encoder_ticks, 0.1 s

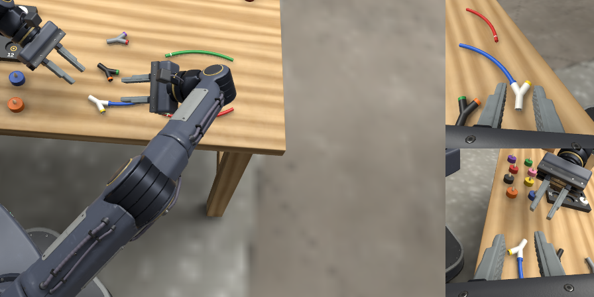R joints -10 66 3 46 35 96 43, 536 62 1018, -51 72 -47, 63 69 37, 33. L joints 35 32 13 102 42 53 48, 490 212 953, 28 -80 -53, -96 -28 -9, 30. Torso joints 512. Camera 228 -396 1918, 38 21 -90, 71 -69 14
1933,2799,2083,2567,2447,3141,2538,33,2446,2412,2193,3209,2529,2651,2594,30,512

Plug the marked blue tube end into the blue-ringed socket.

1933,2799,2083,2566,2447,3141,2539,33,2448,2404,2190,3203,2523,2668,2602,30,512
